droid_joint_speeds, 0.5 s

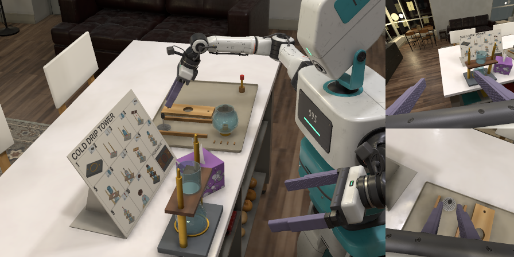R joints 117 101 -110 94 -98 70 8, 430 -629 122, 46 -11 -88, -23 -97 0, 36. L joints 13 52 55 135 -76 99 4, 356 318 349, 74 -52 -42, -58 -82 0, 128. Torso joints 392. Base. Camera 707 1114 1055, -17 -84 -52, -97 23 -4

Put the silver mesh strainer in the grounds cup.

[-0.14, -0.12, -0.16, -0.15, 0.06, -0.30, -0.01, 0.72, 0.00, 0.00, 0.00, 0.00, 0.00, 0.00, 0.00, 0.00, 0.000, 0.000, 0.000, 0.000]
